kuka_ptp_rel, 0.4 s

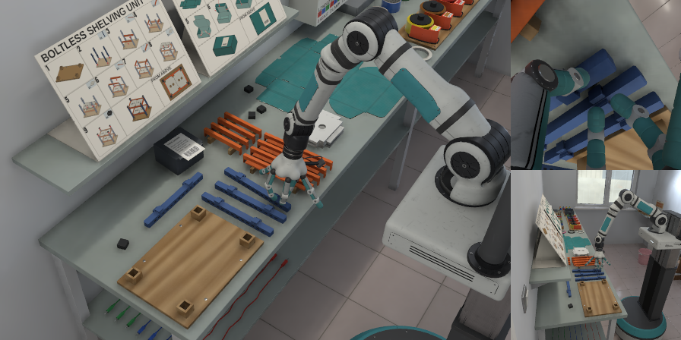R joints 7 55 104 35 25 -124, 554 4 50, 2 24 -97, 9 97 24, 31, tips 0 -24 147, 111 -36 131, 14 19 147, -14 19 147, -111 -36 131. Torso joints 874. Base. Camera -102 1121 1417, 40 -59 -70, -82 -57 1

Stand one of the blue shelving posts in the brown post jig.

PTP_REL {A1 0.18, A2 3.03, A3 -1.66, A4 1.69, A5 -1.08, A6 -2.04}
GRIP(31.1)
